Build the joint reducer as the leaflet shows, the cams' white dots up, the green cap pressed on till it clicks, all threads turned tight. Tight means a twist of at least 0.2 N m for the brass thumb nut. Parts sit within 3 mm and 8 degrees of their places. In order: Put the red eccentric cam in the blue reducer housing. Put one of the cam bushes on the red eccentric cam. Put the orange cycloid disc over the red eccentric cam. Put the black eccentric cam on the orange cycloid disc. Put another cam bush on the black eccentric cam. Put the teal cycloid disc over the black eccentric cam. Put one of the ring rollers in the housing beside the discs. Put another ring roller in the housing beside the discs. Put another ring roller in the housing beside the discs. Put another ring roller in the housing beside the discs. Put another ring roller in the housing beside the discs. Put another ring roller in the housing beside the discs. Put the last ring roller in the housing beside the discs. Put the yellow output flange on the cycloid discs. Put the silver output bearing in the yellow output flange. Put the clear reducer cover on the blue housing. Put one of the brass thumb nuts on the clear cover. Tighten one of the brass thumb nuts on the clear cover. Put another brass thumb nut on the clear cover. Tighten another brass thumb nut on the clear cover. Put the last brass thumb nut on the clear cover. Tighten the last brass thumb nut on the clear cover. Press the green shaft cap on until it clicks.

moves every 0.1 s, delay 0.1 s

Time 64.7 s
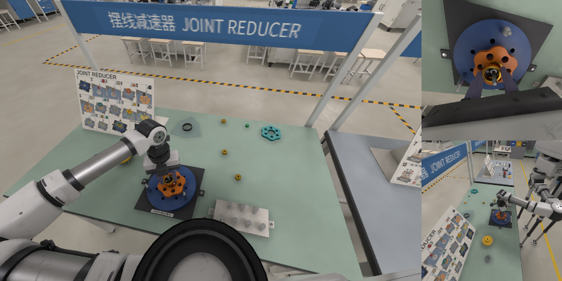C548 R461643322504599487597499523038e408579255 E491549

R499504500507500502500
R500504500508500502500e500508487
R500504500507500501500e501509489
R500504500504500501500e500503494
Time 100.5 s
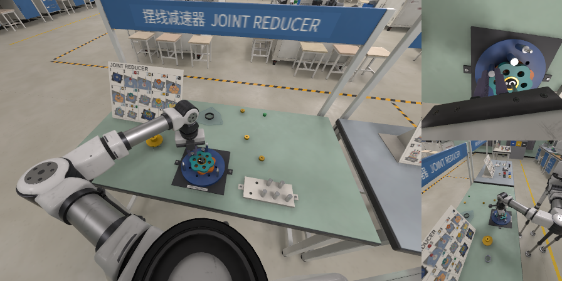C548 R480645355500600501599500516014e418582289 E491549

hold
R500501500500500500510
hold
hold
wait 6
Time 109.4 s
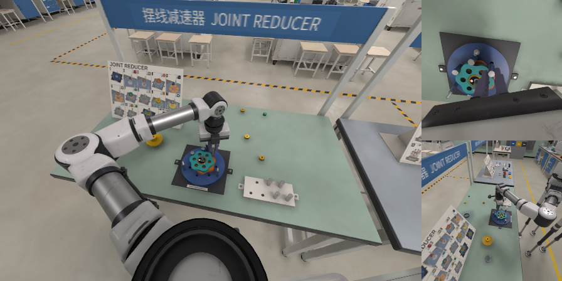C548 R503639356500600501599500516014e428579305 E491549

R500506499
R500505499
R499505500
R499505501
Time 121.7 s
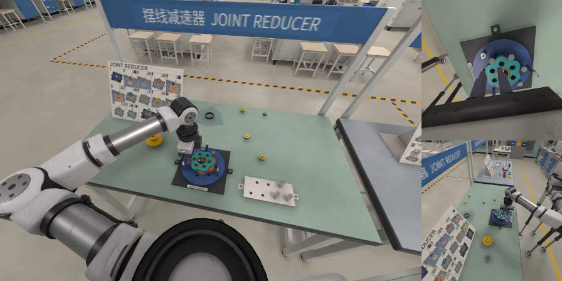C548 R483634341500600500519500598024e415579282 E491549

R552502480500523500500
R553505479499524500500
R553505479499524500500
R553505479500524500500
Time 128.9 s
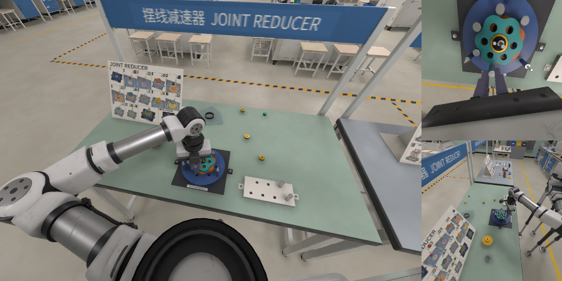C548 R486637333499600499599501516014e414581280 E491549

R500505500
R500505500
R500506500
R500506500
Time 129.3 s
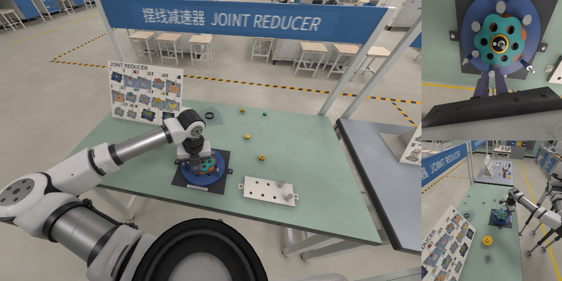C548 R486639333499600499599501516014e414583280 E491549

R500505501
R500505501
R500505500e500508499
R500505499e500507499
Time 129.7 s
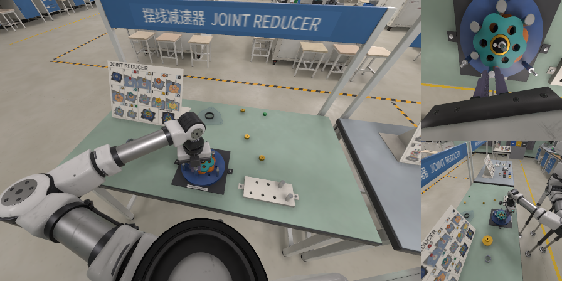C548 R486642333499600499599501516014e414585280 E491549

R500505500
R500506500
R500505500
R500503500
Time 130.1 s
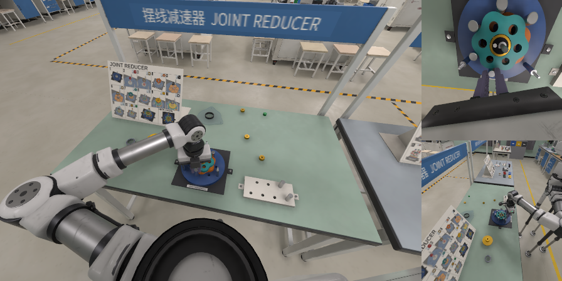C548 R486644333499600499599501516014e414586280 E491549

hold
hold
R500501500500500500510
hold
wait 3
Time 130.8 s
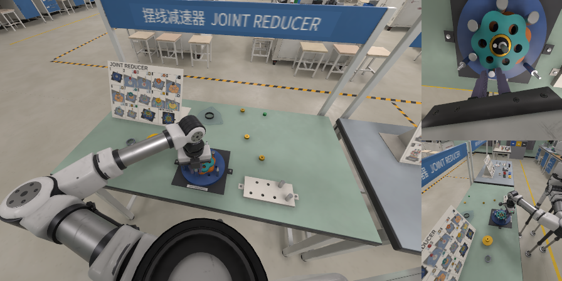C548 R486644333499600499599501516024e414586280 E491549

hold
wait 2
R502490500
R507481499501500499500
R519478497
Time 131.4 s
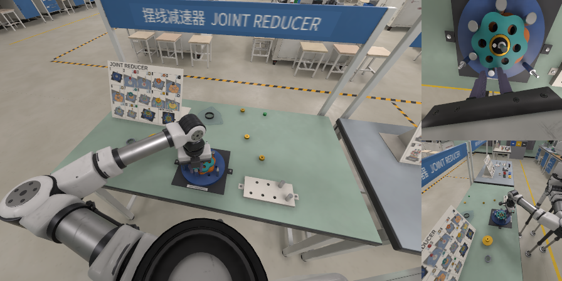C548 R487642333499600499599501516024e414585280 E491549

R531482495500500500505
R542487495
R549492494
R553496492
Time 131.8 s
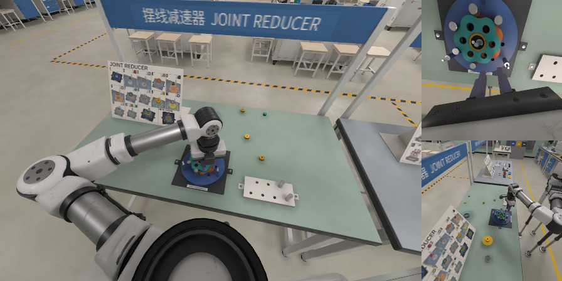C548 R503635331499600500599501516029e421581295 E491549

R555500492e534502547
R557503492500500499500
R557505492
R557505492
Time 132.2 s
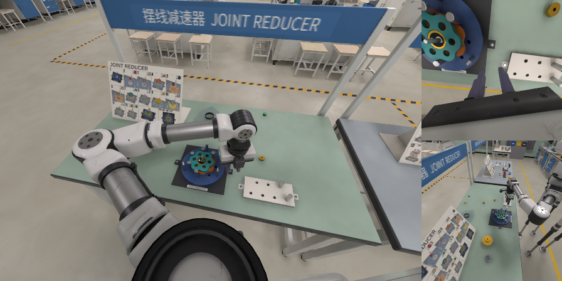C548 R524635328500600500599500516029e433581310 E491549

R557505492
R557505492
R557505492e555506529
R557505492
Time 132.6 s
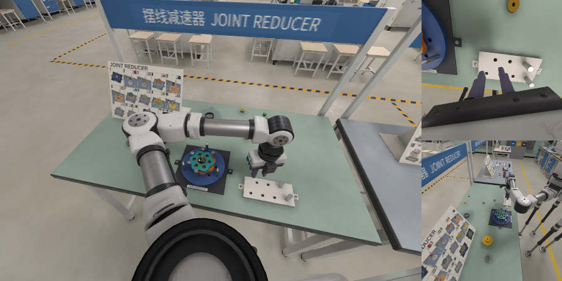C548 R551638325499600500599501516029e461582330 E491549

R554505492
R542508494
R528509496
R513506498
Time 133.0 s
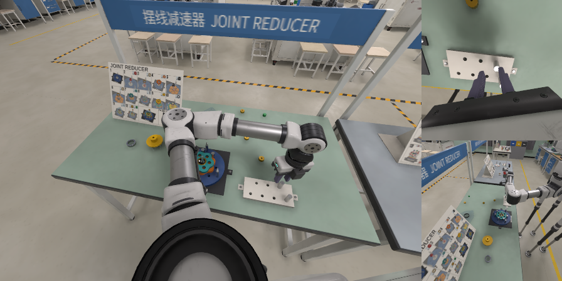C548 R569642322499600499599501516029e480584336 E491549

hold
R500500500
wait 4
R499505500e498507500
R499510501
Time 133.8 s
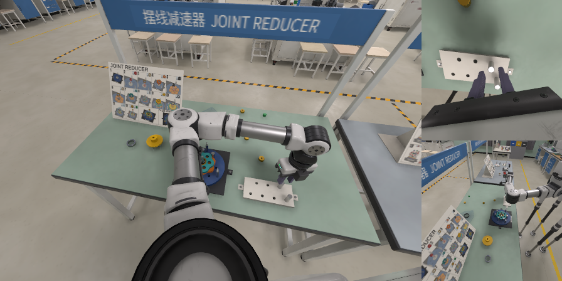C548 R570643322500600500599500516029e481585336 E491549

R499512501
R500509501
R500506499
hold
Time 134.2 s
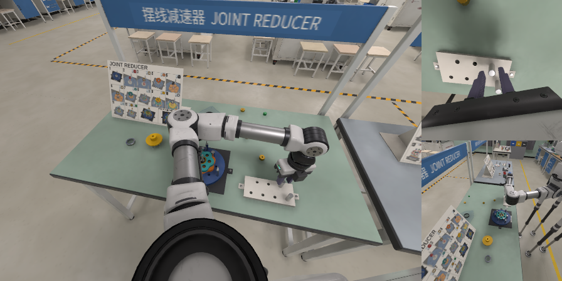C548 R569645322500600500599500516029e481586336 E491549

hold
R500500500500500499470
hold
R500500501500500500500
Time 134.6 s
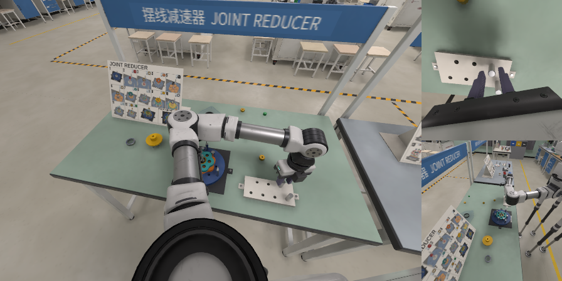C548 R569645322500600500599500516029e480586336 E491549

hold
R500500500
hold
hold
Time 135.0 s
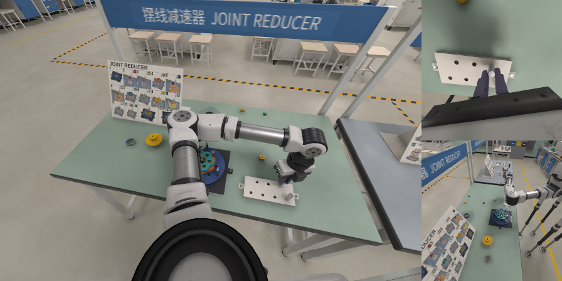C548 R569645322500600500599500516014e480586336 E491549

hold
R499490500
R497481501
R490480504
R480486507
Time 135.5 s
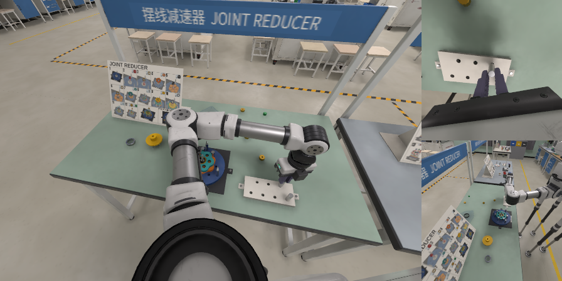C548 R569640322500600500599500515014e478583336 E491549

R466490512
R455492516
R449493518
R448493518e449499476
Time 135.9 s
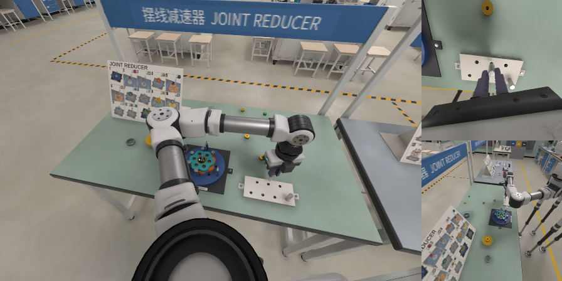C548 R556637327501600500599499516014e466581332 E491549

R449492518e453499474
R449492518e456499471
R448492517
R449492518
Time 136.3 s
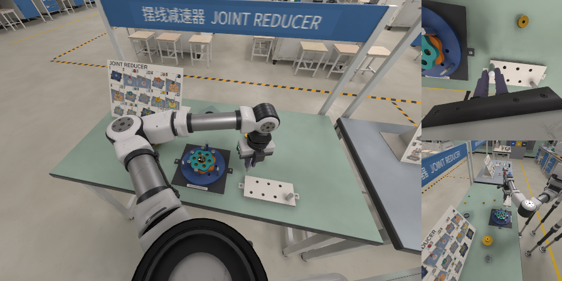C548 R532634335501600500599499516014e441581317 E491549

R449494517
R452493517
R463498513
R476503509
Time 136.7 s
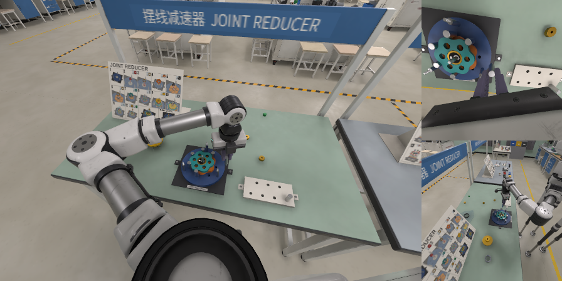C548 R511632342501600500599499516014e428581304 E491549

R488504505
hold
hold
hold
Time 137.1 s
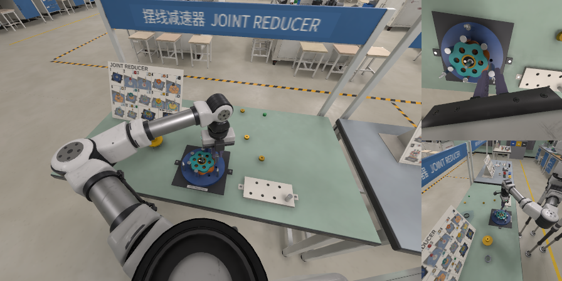C548 R506633344501600500599499516014e426581302 E491549

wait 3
R500501500
R500503500
R500505500
R499506500
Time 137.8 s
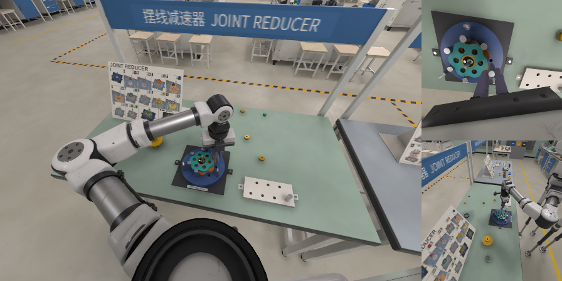C548 R507634343500600500599500516014e426582302 E491549

R499505500
R500505500
R500505500
R500506500
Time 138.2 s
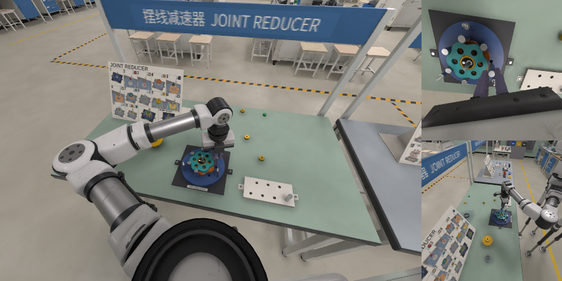C548 R506636343501600500599499516014e426583302 E491549

R499505500
R499505500
R500505500
R500506500
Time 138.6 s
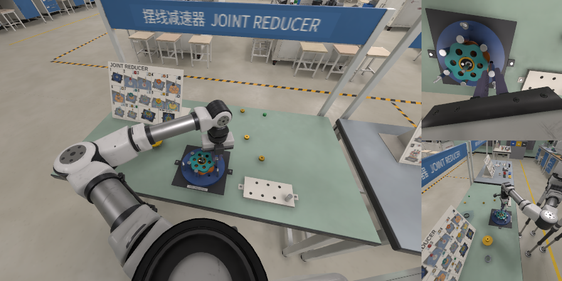C548 R506638343501600500599499516014e426584302 E491549

R500506500
R499505500
R500505500
R500505500
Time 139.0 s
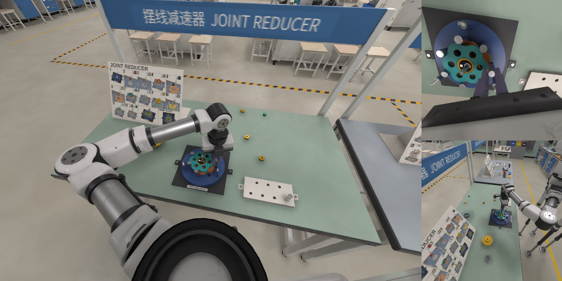C548 R506641343501600500599500516014e426585302 E491549

R500505500
R500505500
R500506500
R500506500
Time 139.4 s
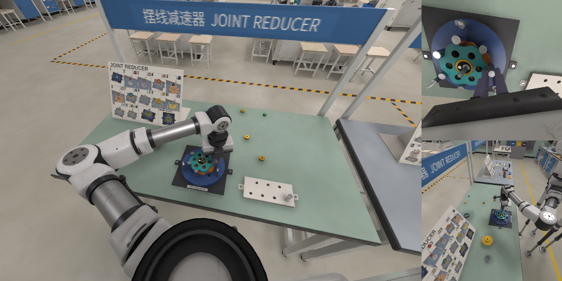C548 R506644343501600500599500516014e426586301 E491549

R500505500
R500503500
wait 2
R500501500500500500510
hold
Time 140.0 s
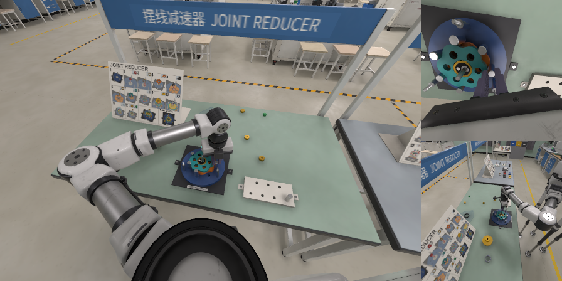C548 R506645343501600500599500516014e426587301 E491549

hold
hold
hold
hold
R501492499
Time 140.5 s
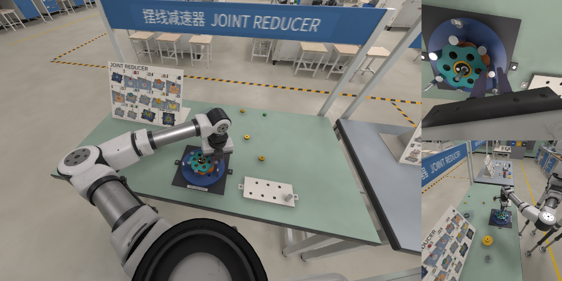C548 R506645343501600500599500516024e426587301 E491549

R504485497
R512486493
R521492489500500501506
R532497484
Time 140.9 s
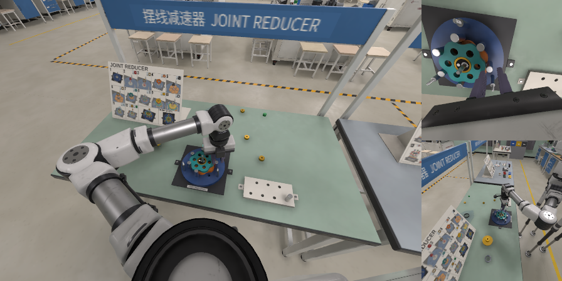C548 R508641342500600500599500516024e427585303 E491549

R541499478e523503526
R545500475e529504529
R546500475e533504530
R546500476
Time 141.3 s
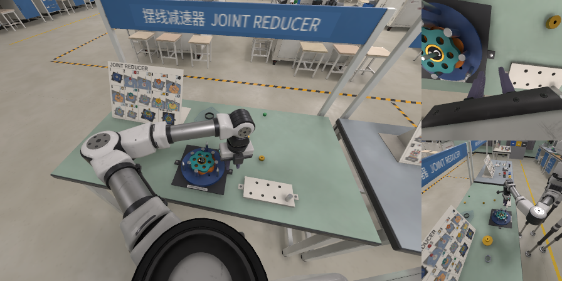C548 R526640333499600500599501516030e440585317 E491549

R546500475
R546500475
R545500476
R545501476500500499500
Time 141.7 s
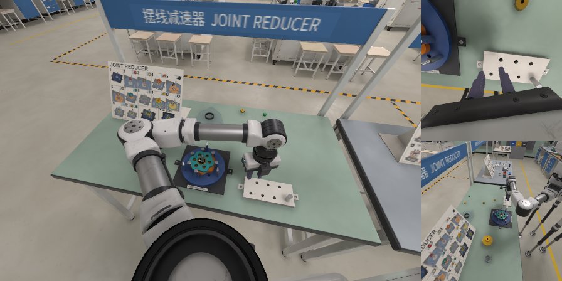C548 R543640324499600500599501516030e454585326 E491549

R546501475e551506519
R545500475e553505516
R542501477
R532504483
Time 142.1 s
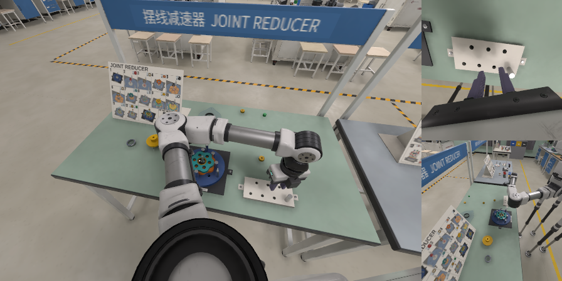C548 R565640312499600500599501516030e481586336 E491549

R521506490
R510505495
hold
hold
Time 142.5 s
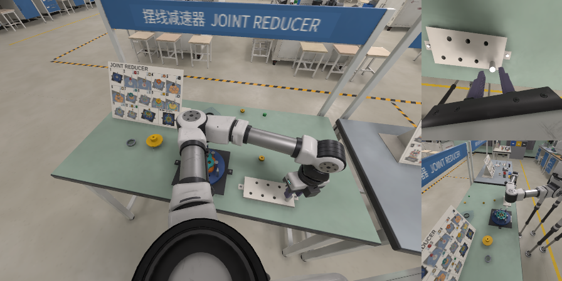C548 R572642308500600500599500516030e487587337 E491549

hold
hold
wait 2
R500505501
R501510501
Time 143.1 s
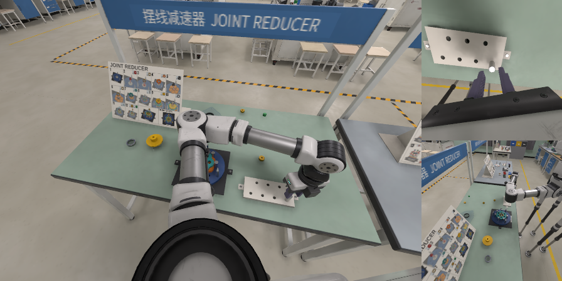C548 R572642308500600500599500516030e487587337 E491549

R501511501
R500509500
R500506500
hold
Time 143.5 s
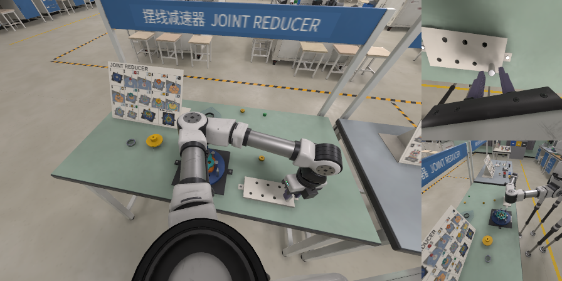C548 R573646309500600500599500516030e487589337 E491549

hold
R500500500500500500469
hold
hold
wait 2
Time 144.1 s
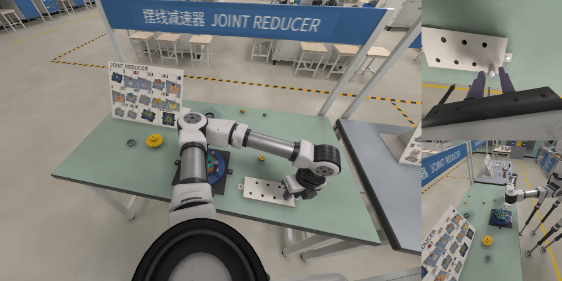C548 R573647309500600500599500516020e487589337 E491549

hold
hold
hold
R498489500
R496480500
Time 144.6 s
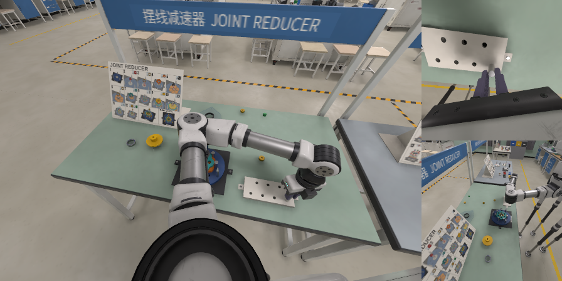C548 R573647309500600500599500516014e487588337 E491549

R488481501
R479488503
R464491506e461498492
R452493508e447502486
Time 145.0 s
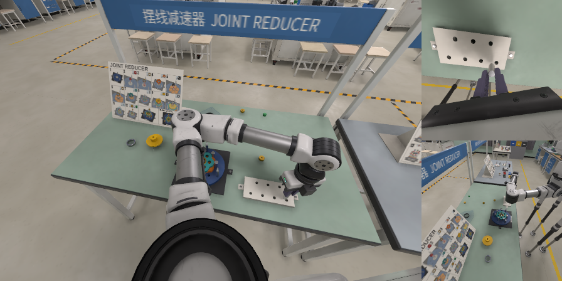C548 R566640309500600500599500516014e477585335 E491549

R445494509e438499480
R445494509e438497474
R446493511e439498469
R446493512
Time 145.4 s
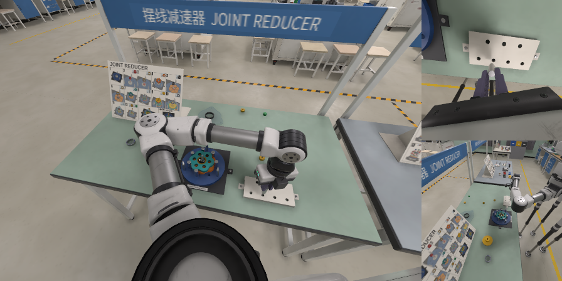C548 R544637313501600500599499516014e451586324 E491549

R446495514
R447493517
R448493519
R450493522e463500457
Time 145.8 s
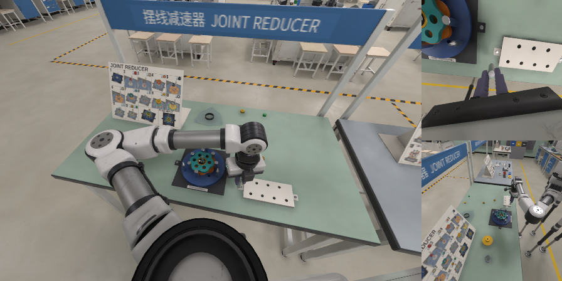C548 R521635319501600500599499516014e429584306 E491549

R453494526
R457495528
R468499524
R481504517
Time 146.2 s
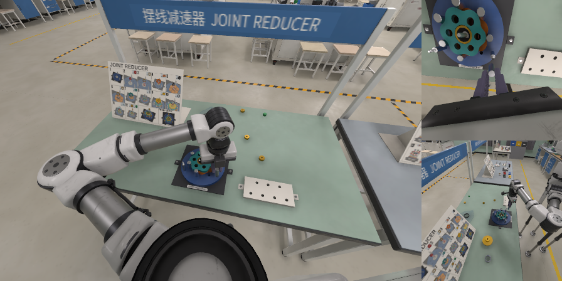C548 R502632330501600500599499516014e420584292 E491549

R492504509
hold
R500500500
hold
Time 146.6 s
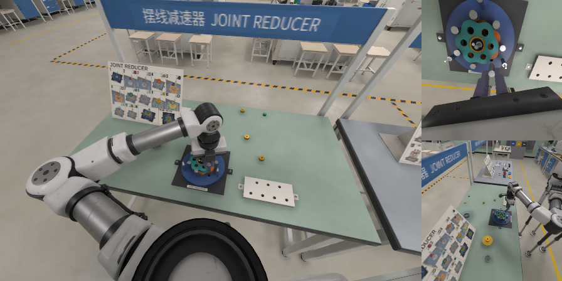C548 R499633333500600500599500516014e419584291 E491549

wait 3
R500501500
R500504500
R500505501
R500505501
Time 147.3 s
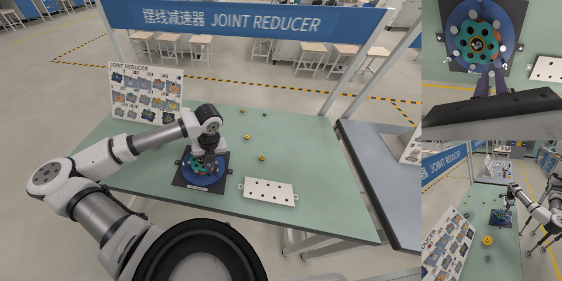C548 R499634333500600500599500516014e419585291 E491549

R500505501
R500506500
R499506500
R499505500
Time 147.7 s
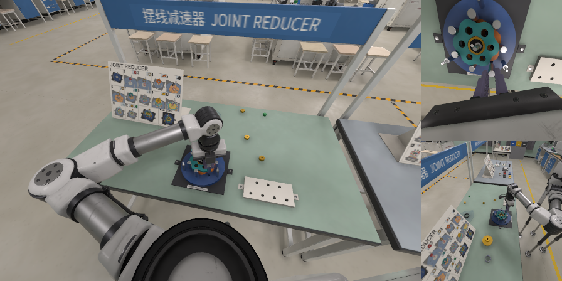C548 R499637333500600500599500516014e419586291 E491549

R500505500
R500505500
R500505500
R500505500
